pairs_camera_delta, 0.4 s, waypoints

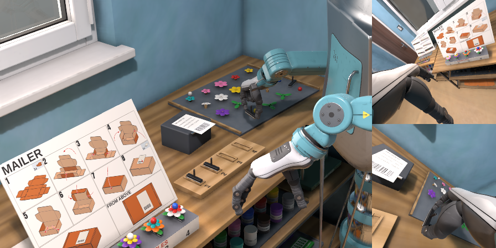R 206 -43 1874, 4 87 50, -49 -41 77, 31, tips 15 14 124, 15 77 125, 6 44 65. L 157 149 1108, 4 88 48, 100 -4 -1, 96, tips 15 12 123, 21 -106 124, 4 -106 125. Base. Camera 971, -4 -87 -49

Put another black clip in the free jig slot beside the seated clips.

R: position x=-65 y=+71 z=-111 rotation rx=-1.2 ry=-16.0 rz=-9.3 grip=-15 thumb thumb_x=+0 thumb_y=+6 thumb_z=-1 index index_x=+1 index_y=-7 index_z=-1 middle middle_x=+0 middle_y=+0 middle_z=+0 | L: position x=+0 y=+0 z=+0 | base forward=+0 left=+0 turn_left=+0.0
